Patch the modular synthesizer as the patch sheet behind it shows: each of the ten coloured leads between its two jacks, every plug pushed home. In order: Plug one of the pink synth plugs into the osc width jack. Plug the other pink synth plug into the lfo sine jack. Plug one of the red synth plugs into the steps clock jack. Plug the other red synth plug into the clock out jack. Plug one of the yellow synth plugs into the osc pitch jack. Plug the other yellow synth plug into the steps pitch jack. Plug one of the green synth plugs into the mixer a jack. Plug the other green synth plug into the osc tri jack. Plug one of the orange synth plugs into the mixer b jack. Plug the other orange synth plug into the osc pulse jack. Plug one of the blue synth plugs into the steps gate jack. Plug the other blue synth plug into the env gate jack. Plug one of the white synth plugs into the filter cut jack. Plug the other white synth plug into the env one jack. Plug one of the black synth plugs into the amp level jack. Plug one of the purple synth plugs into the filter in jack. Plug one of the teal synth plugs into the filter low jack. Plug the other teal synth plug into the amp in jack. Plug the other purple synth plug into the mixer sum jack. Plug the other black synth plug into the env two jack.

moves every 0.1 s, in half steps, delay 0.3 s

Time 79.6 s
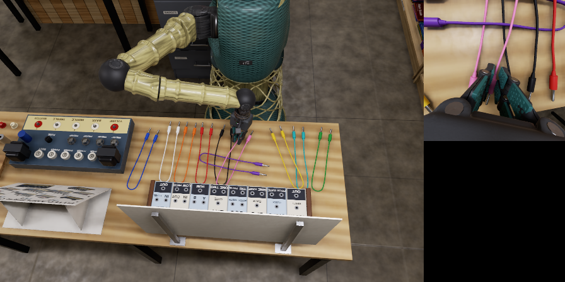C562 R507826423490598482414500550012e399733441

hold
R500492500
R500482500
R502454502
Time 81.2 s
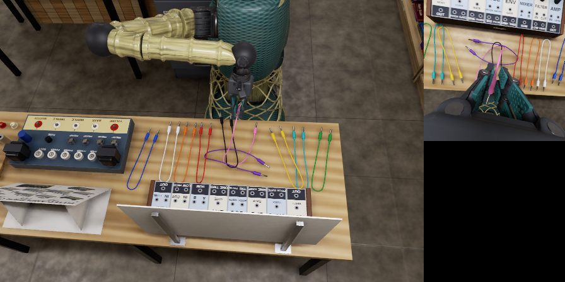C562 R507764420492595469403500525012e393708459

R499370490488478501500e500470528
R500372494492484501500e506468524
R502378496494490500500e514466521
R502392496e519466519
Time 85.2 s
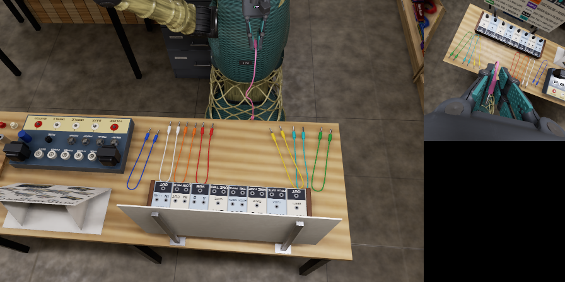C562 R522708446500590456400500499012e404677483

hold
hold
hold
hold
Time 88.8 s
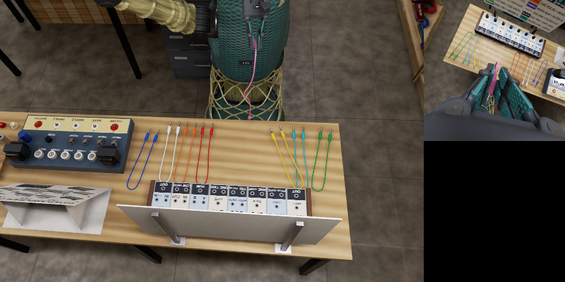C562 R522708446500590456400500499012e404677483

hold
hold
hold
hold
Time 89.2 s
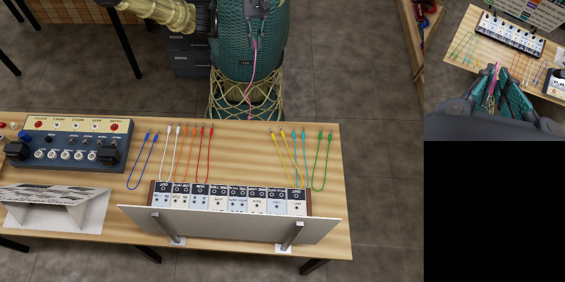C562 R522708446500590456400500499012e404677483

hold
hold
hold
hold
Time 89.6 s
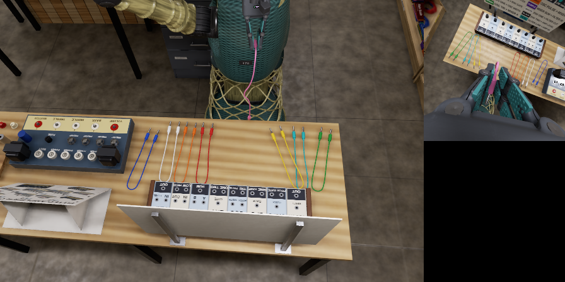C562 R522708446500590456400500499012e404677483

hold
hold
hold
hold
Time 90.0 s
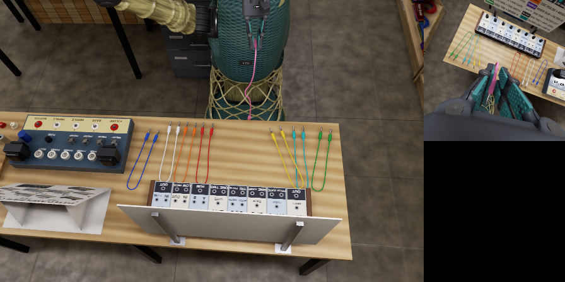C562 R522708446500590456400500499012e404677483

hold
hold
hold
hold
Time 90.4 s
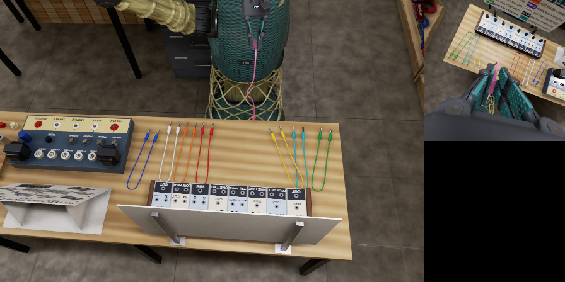C562 R522708446500590456400500499012e404677483

hold
hold
hold
hold
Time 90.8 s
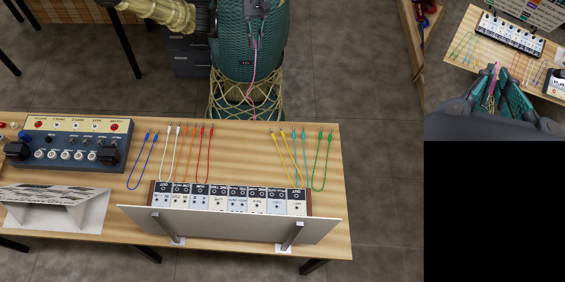C562 R522708446500590456400500499012e404677483

hold
hold
hold
R500492502
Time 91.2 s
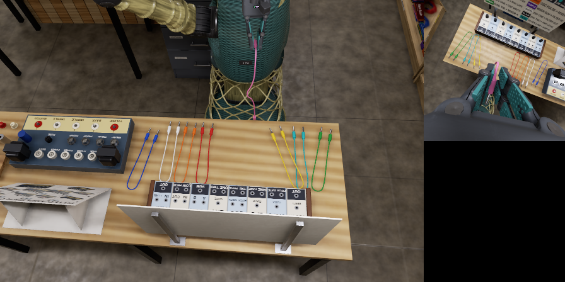C562 R522708446500590456400500499012e404677483

R500478502
R502454502
R502438500
R502442500
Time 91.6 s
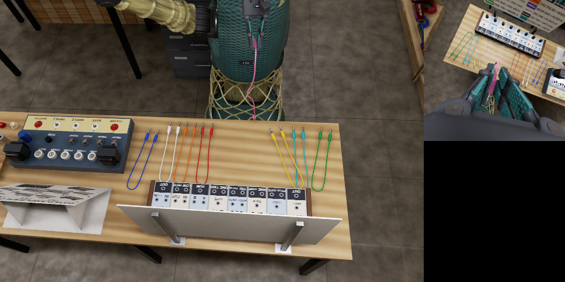C562 R521707447500590456400500499012e404677484

R502458500
R500478498
R499496490e501504492
R498516472e499514480
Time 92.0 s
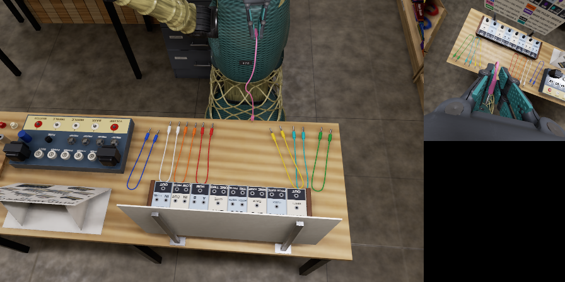C562 R522695447500590457400500499012e406674486

R497534454
R496552442
R496562444
R497550460
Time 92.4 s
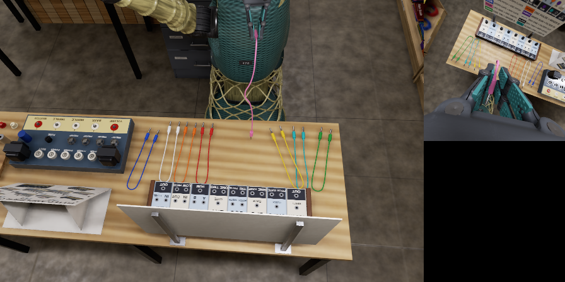C562 R521696442500590457400500499012e406674485

R498530478
R502512494
hold
hold
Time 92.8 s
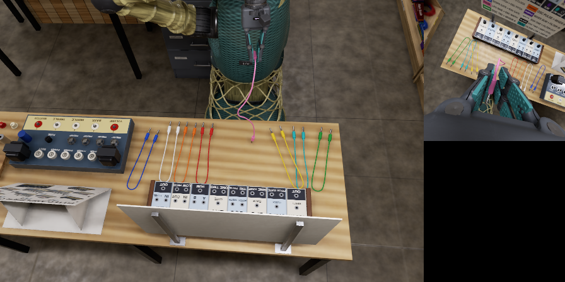C562 R520707432500590457400500499012e405679479

hold
hold
R500500500
hold
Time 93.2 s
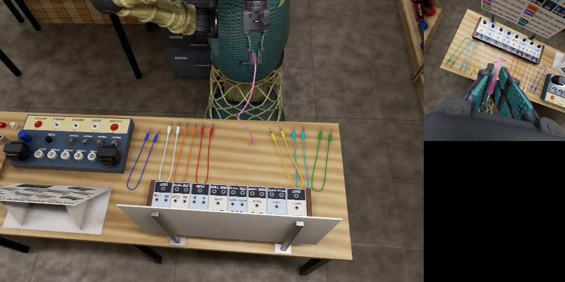C562 R521708432500590456400500499012e405680479

hold
hold
hold
hold
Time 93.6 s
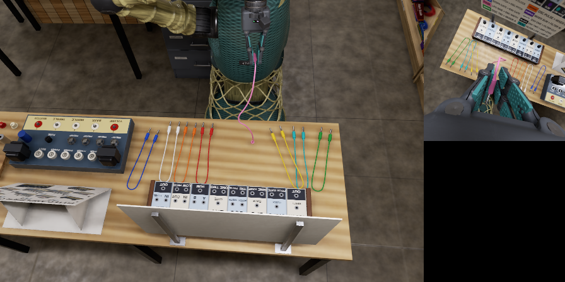C562 R520708432500590456400500499012e405680479

hold
hold
hold
hold
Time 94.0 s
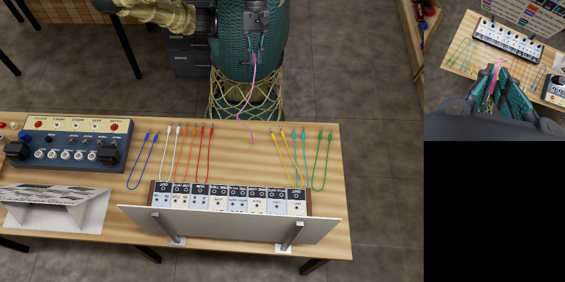C562 R520708432500590456400500499012e405680478

R500504500
R500512500
R500534496e493514488
R499558490496500500500e489520483
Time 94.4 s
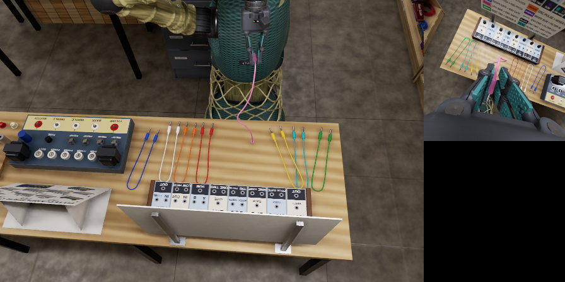C562 R520708432500590456400500499012e405680479

R494582468488500499500e480528479
R488594445480500499500e476534478
R480598417472500500500e474540476
R477592397466500498500e474542474
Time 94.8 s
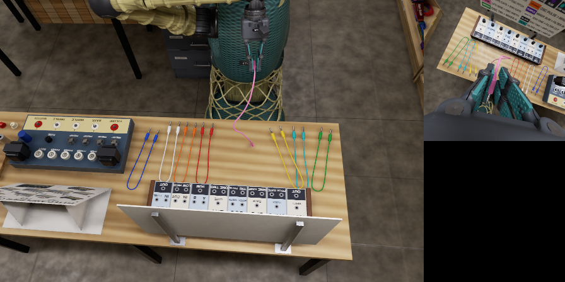C562 R520717430500589454400500499012e403682476

R474588390462500499500e474546470
R474588388458498499500e479550465
R476588387458498499500e483556461
R474586388458500499500e487562457
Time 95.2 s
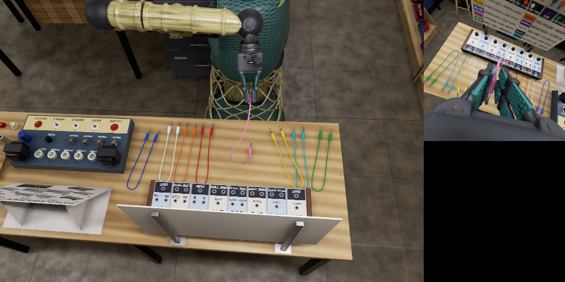C562 R516738411500577436400500500012e398690471

R474586388458500499500e490570451
R474586388458500499500
R474588388458500499500
R474588388458500499500
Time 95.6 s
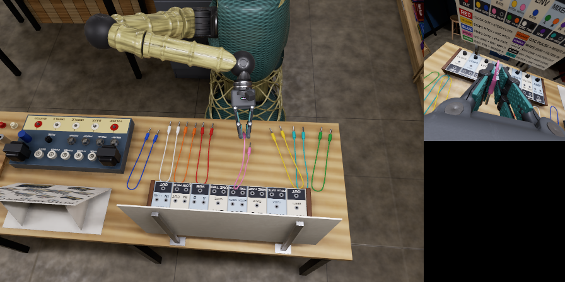C562 R510757386500555416400500499012e395702462

R474588392460500499500
R475588398462498501500
R480580421468498500500
R488570447478500500500
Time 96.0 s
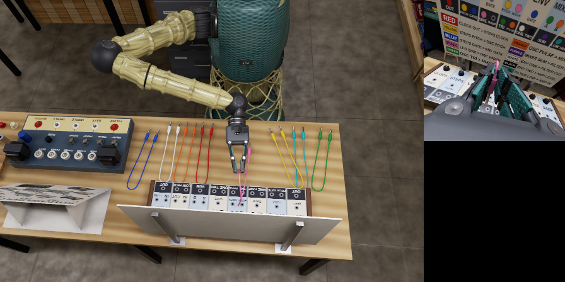C562 R504776362500528404400500500012e394720450

R494554472488500501500
R497542490
R498526498
R500512500
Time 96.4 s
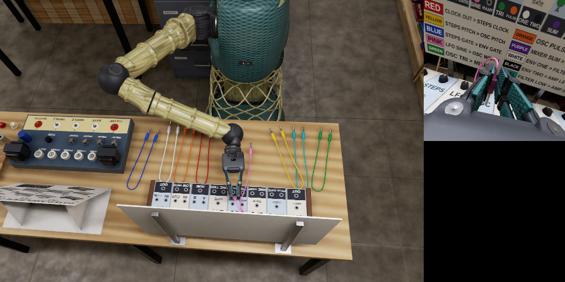C562 R501793347501509400400500499012e396738441

hold
hold
hold
R500500500500500500508
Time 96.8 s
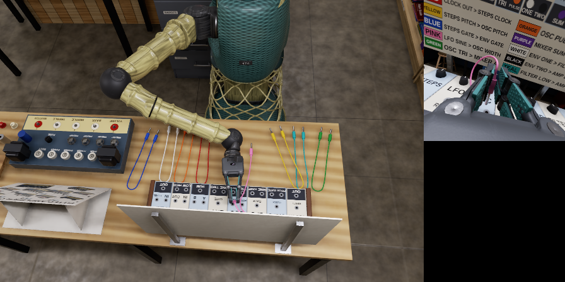C562 R500798346501508400400499499012e396742439

R498504500
R496508500
R494508500
R492508501
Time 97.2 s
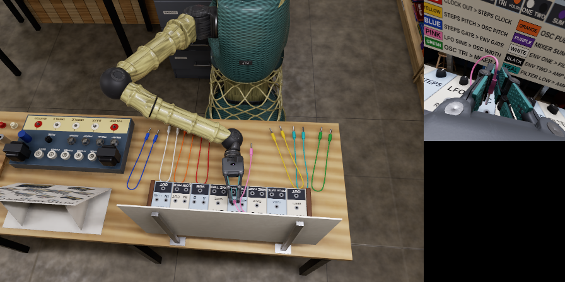C562 R500798346501508400400499499013e396742439

R494508500
R496510500
R498512500
R500512500
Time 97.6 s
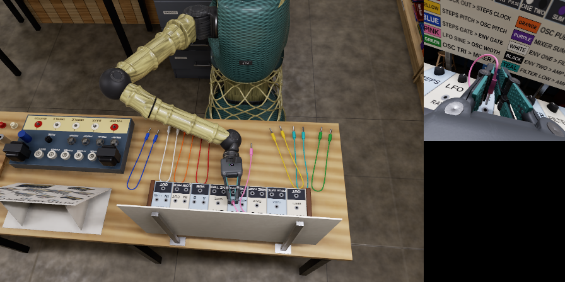C562 R499800346501508400400499499013e395744439

R500510500
R500510500
R500510500
R502510500
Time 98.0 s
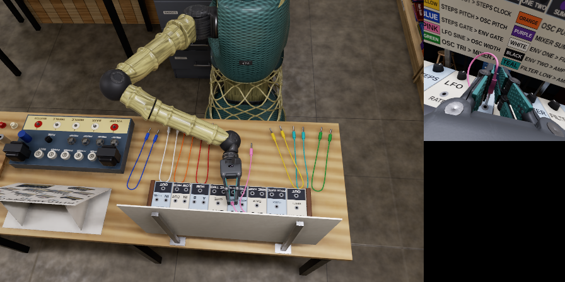C562 R498802346501508400400500499013e395745439

R502510500
R500510502
R500508502
R500506504
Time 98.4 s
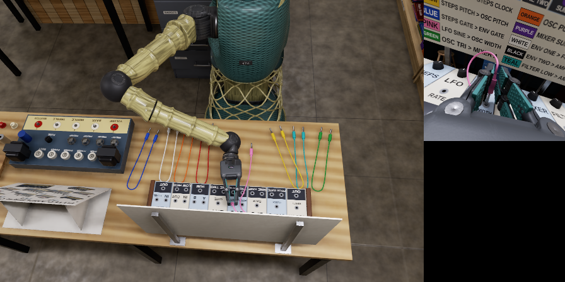C562 R499804346501508400400499499013e395747438

R501506508
R501506512
R499506514
R499506514
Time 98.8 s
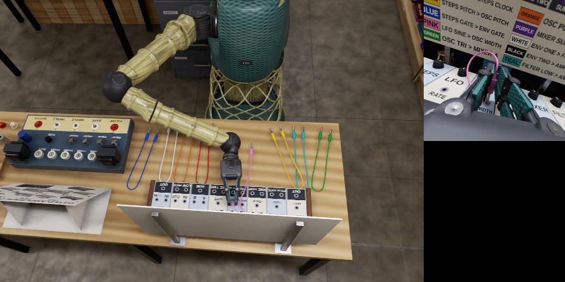C562 R499805347501507400400499499013e396747438

R501506512
R501504510
hold
R500502506
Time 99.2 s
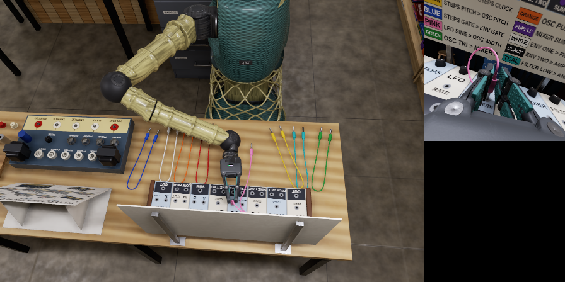C562 R498806349501507400400500499013e395748438

hold
hold
hold
hold
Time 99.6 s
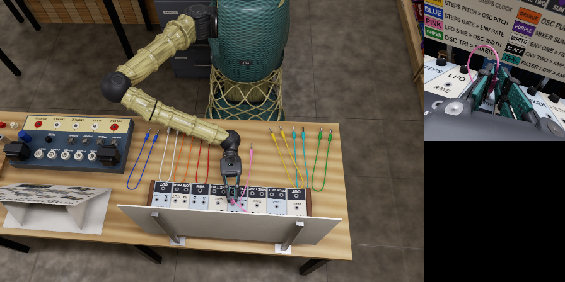C562 R498806350501507400400500499013e395748439

hold
hold
hold
R500502502502502500490
R500504500
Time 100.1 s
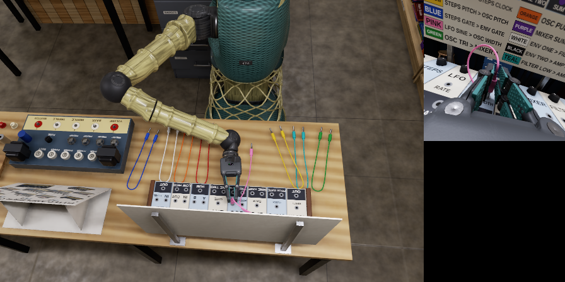C562 R498806350501507400400500499013e395748439

R500508500
R500512500500500500500
R500514500
R500514498
R500514500
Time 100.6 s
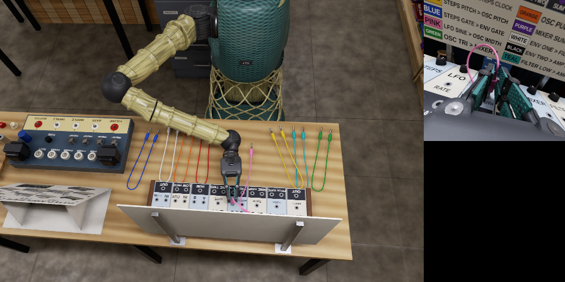C562 R498807350501508400400500499012e395748438

R500518498
R500522498
R500524498
R500526498
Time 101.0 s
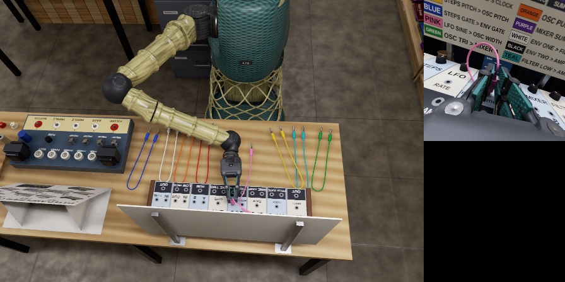C562 R498808350501507400400500499012e395750438

R500520500
R500518500
R500522498
R500528498
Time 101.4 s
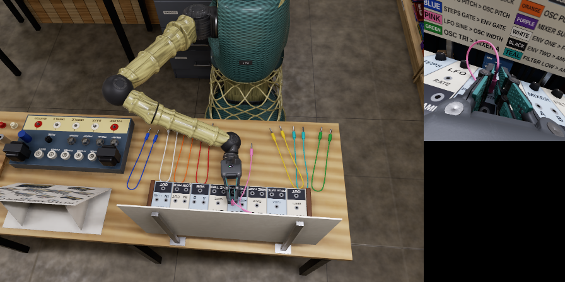C562 R498811350501507400400500499012e396751437

R500530498
hold
R500504496504500500500
R500504498
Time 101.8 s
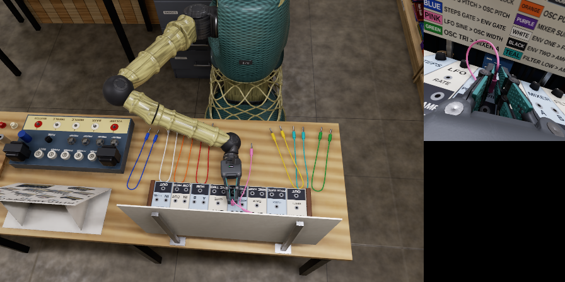C562 R498811350501505400400500499012e396752437

hold
hold
hold
hold
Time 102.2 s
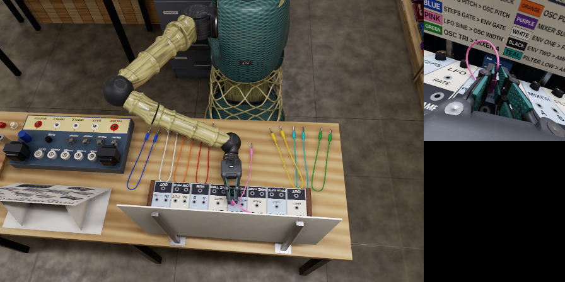C562 R498811350501506400400500499012e396752437

R500502500504500500510
R500500500504500500508
R500494506
R501490516
R501488538
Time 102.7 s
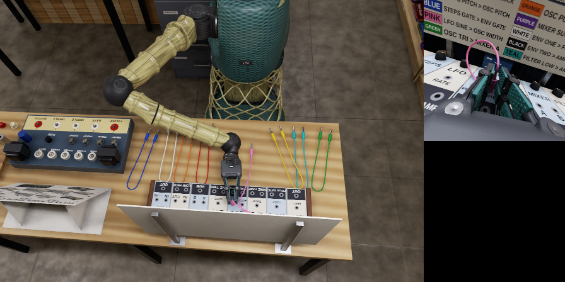C562 R498812350501507400400500499017e396752437

R500486560
R499480574
R501474574500500500511
R500466556
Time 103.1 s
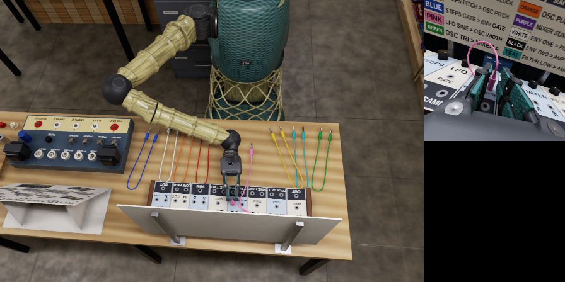C562 R498810354501508400400500499020e394751438

R501460536500500502535
R501466518
R502480504500500500500
hold
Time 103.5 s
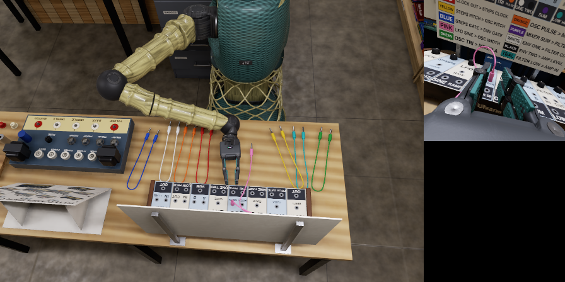C562 R498804368501508400400500499032e390748442

R500496500
R500498502
hold
hold
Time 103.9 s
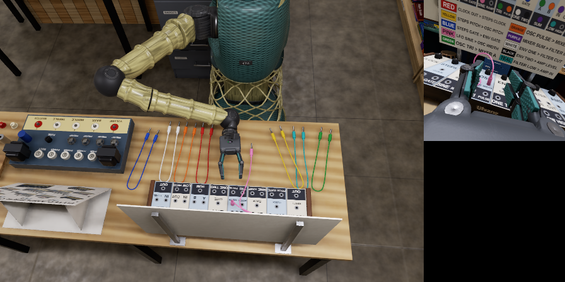C562 R498799370501508400400500499055e389744443

R500494500
R500484500
R502468504502500500500
R503460512508500499500
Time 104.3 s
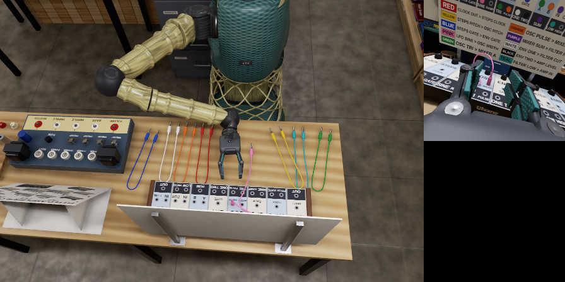C562 R498799371501508400400500499055e389744443

R502466534520502501500
R504480558534502502500e494444527
R510492582546502501500
R515498595556504500500
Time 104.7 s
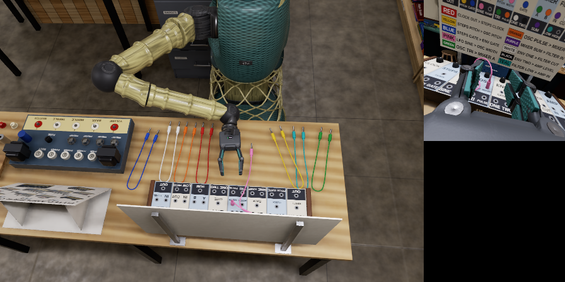C562 R498793373501512401400500499055e388740445

R521502599562504500500
R529504592564504499500
R537504572564504499500
R544502549564504499503e533478486
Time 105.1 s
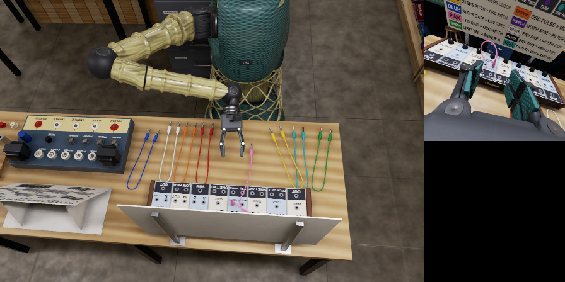C562 R500791391499546411400500501055e387728451

R546502525564504497500
R543504509564504495505
R542510503564504495500
R542520501562504496500
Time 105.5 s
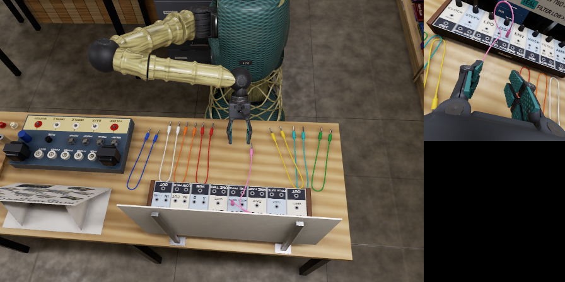C562 R508791405497581441400499504059e392720452

R540542499556504496500e540550449
R532564500548502497500e536564449
R522580500534502498500e525562458
R512584501518502499500e512554471
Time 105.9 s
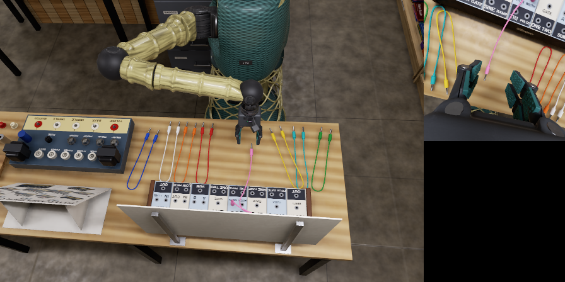C562 R517794405498598483400500507061e401722444

R506578504e505544482
R500564502502500500500
R500538500
R500520502
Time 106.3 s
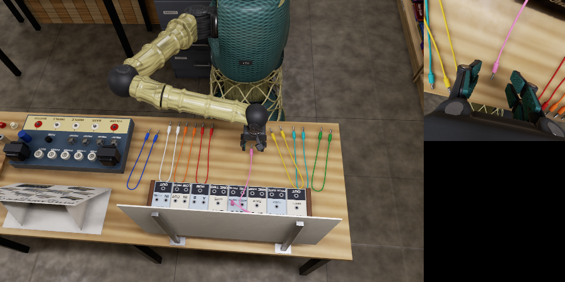C562 R521812406500600504400499508061e407735435

hold
R500500500
hold
hold
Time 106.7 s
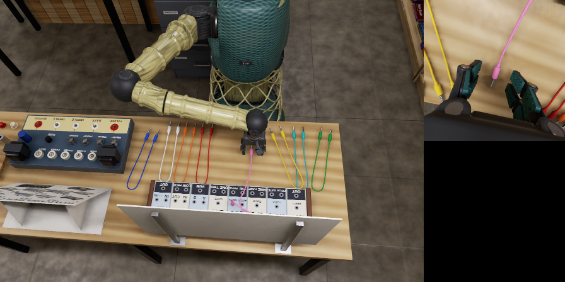C562 R521819406499600505400499508061e407740433

R500500500500500500467
R500502496498500498500
R498506494
R495506492
R497506492
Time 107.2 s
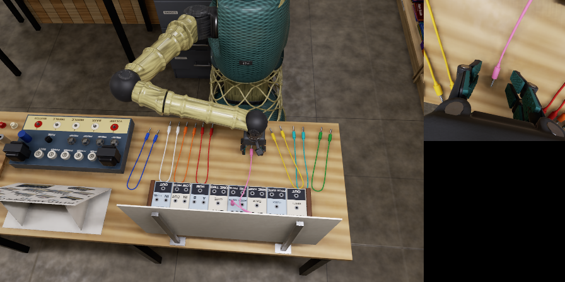C562 R521819406500600505400499508061e407740433

R497508492
R497508492498498500500
R498508494
R498508494498500500500
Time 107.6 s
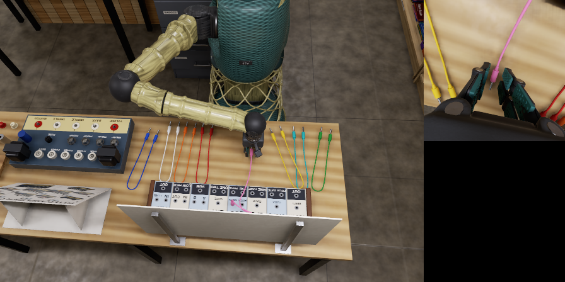C562 R520821404500600504400500508028e406741434

R500510494
R500510496
R500510498
R500512498
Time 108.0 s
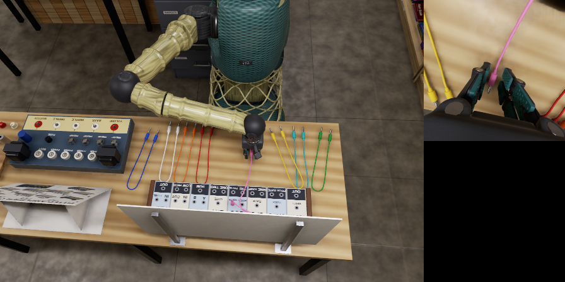C562 R520822403500600503400500507028e406741433

R500512498
R500512500
R500510500
R500510500
